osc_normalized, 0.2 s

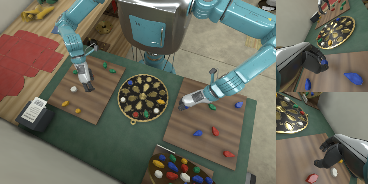R 516 -167 59, -1 0 -100, 88 47 -1, 43, tips 15 18 124, 21 76 125, 4 76 125. L 451 319 57, 0 0 -100, -62 79 0, 17, tips 15 -30 124, 22 -62 125, 4 -63 125. Base. Camera 720 236 732, -34 -22 -92, -39 92 -7

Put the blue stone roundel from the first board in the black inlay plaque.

[0.117, -0.212, -0.006, 0.001, 0.002, 0.037, 0.10, 0.000, 0.000, 0.000, 0.000, 0.000, 0.000, 0.000, 0.000, 0.000, -0.100, -0.309, -0.007, 0.004, 0.000, -0.211, 0.95, 0.000, 0.000, 0.000, 0.000, 0.000, 0.000, 0.000, 0.000, 0.000, 0.000, 0.000, 0.000]
